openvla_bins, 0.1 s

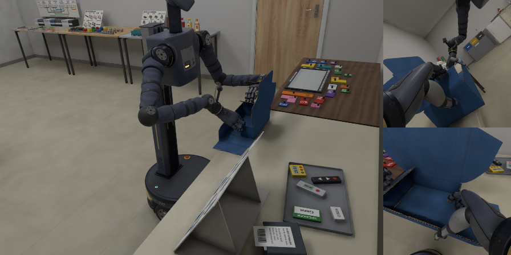R 226 -24 1552, 27 44 86, 87 28 -42, 89, tips 15 -9 124, 22 94 126, 12 96 125, -18 99 121, -28 91 108. L 337 -146 1696, -25 95 -21, 47 31 83, 67, tips 16 -6 125, 21 -89 126, 4 -86 125, -12 -89 122, -28 -90 109. Base. Camera 1543, -6 -88 -48

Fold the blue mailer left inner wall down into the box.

128 128 128 128 128 128 229 128 128 128 128 128 128 128 128 128 128 128 128 128 128 128 128 131 128 138 129 120 171 128 126 128 128 128 128 128 130 127 128 128 128 128 128 128 128 128 128
